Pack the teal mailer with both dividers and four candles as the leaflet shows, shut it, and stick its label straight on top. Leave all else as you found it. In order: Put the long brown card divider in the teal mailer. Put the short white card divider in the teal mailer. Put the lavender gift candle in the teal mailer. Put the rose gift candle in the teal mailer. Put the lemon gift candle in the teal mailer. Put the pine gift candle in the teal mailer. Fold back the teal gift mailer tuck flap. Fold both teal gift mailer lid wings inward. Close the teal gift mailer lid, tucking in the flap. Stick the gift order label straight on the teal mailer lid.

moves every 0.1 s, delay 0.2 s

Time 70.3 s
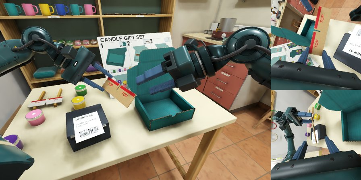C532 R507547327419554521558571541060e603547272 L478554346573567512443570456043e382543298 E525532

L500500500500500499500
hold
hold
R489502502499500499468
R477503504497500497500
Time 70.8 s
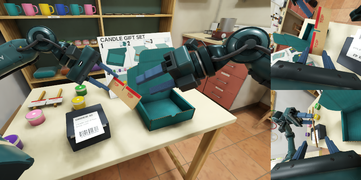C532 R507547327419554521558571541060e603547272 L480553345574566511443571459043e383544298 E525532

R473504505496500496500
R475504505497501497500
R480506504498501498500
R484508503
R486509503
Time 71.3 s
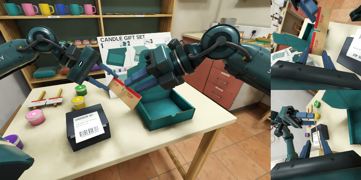C532 R495549330422559519562570537028e593543279 L480553345574566511443571459043e382544298 E525532

R489509502
R494505501
R498501500500500500472
hold
hold
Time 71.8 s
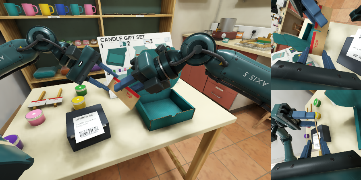C532 R489552331422560518562569537028e590544281 L480553346574566511443571459043e382544298 E525532

hold
hold
hold
hold
hold
hold
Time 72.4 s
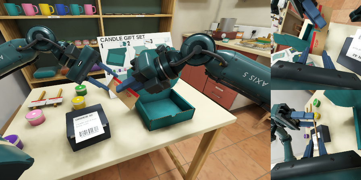C532 R490553331422560519562569536007e590544280 L480553345575566510443571459043e382544298 E525532

hold
L501502501500500500517
hold
hold
hold
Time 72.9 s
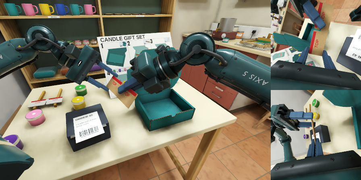C532 R489552331422560519562569536002e590543281 L480553346574566511443571459059e383544298 E525532

L498499501
L489494504
L477489508499499500504
L466493510496495500500
R502500500500501500500 L458501510493491500500
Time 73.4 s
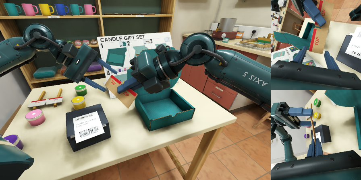C532 R489552331422560518562569537001e590544281 L475551347574566511443571458061e381543296 E525532

R515503498501504497500 L454509509489487500500
R530505496502507493500 L452515508487484501500e489494472
R544507495502510491500 L451517507486483501500e491496474
R551508494503512490500 L450517507486482501500
R553508493503512489500 L451517507486482501500
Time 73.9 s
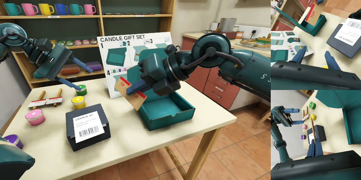C532 R502554329430565528571563531001e599540275 L450555352570569515457559432064e375539281 E525532

R553508493502512488500 L451517507486483501500
R553508493502512488500 L451517507486483500500
R555508493503513488500 L451518507486483501500
R555508492503513489500 L451518507487483501500
R554507492503513489500e520492467 L451517506487483501500
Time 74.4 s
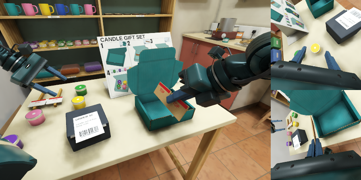C532 R532558325454576546588544515001e616535258 L423565356564574518484536408064e374536273 E525532

R554507493503512489500e518492466 L451517506486483501500
R554506493503512489500e515496468 L452517506486483501500
R555506492503513489500 L452517506487483501500
R555506492503513488500 L455516506488484501500
R555506492503513488500 L464513505490487501500
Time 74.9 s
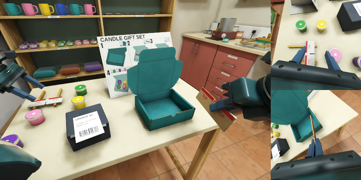C532 R562562320483579559597525495001e626533239 L396574360558579518515511402064e374535275 E525532

R554506492503513489500 L476509503493491501500
R554506491503513489500 L488504501496496501500
R552505491502512490500 L496501501
R541504493502510492500e504503479 L500500501500500500500
R529502495502507494500e502500485
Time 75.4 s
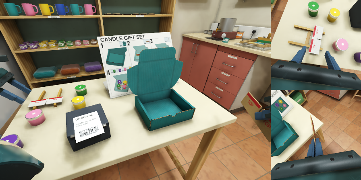C532 R592565315514576563596505473001e630536224 L384578361555582516529500404064e375536280 E525532

R514500498501503496500
hold
hold
hold
L501510501
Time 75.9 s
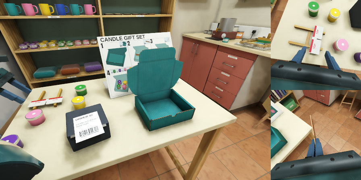C532 R600566314523574563594500467001e631536220 L385578362555582517529500404064e375536280 E525532

L502520502
L502520502500501500500
L502516501
L501514500
L500512500
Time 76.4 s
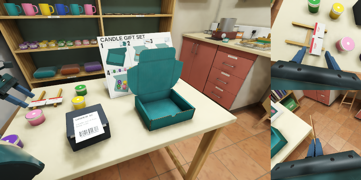C532 R600566314522574563594500467001e631536220 L385586362555582516528500404064e376537281 E525532

L500507500
L500503500500500501460
L500500500500500501460
L500500500500500500460
L500500500500500500460
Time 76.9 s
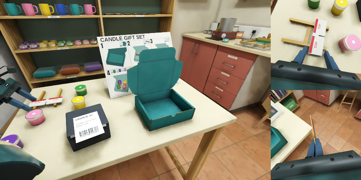C532 R599566314522574563594500467001e631536220 L386589362555582516528500404049e376537281 E525532

L500500500500500500490
L500500500500500500490
L500498500500500500490
L501487500
L504476500501501499500
L517473499506506496500
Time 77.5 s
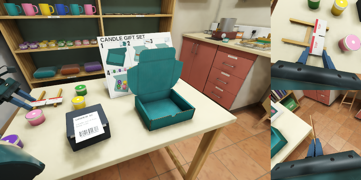C532 R599566314522574563594500467001e631536220 L386588362555582516528500404043e376536281 E525532

L531475498512512494500e496501488
L541478498515515492500e497501487
L546480497517517491500e497502490
L548481496518518491500e498502492
R500500500 L548480496518518490500e499502496
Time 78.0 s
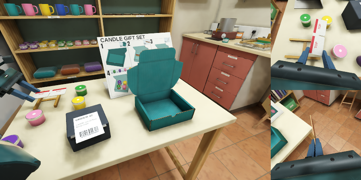C532 R599565314522574563594500467001e631536220 L400575361565573519511516402043e374536275 E525532

L547482496517518491500e499507499
L548481496518518491500
L547481495518518491500
L547482495517517491500
L547481494517518491500
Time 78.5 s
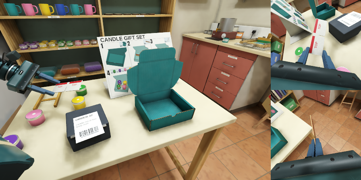C532 R600566314522574563594500467001e631536220 L426565359583554516484550415043e374539275 E525532

L546481494517518491500
L546482494517517491500
L547482494518517491500
L546482493518518491500
L545482493517518491500
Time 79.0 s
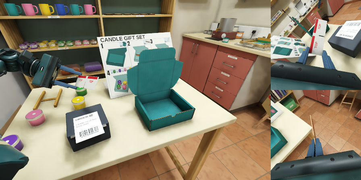C532 R600566314522574563594500467001e631536220 L452554355594535500471578445043e377542285 E525532

L545482493517517491500
L543483493517516492500
L535486494514514493500
L524490496509510495500
L512495498505505497500
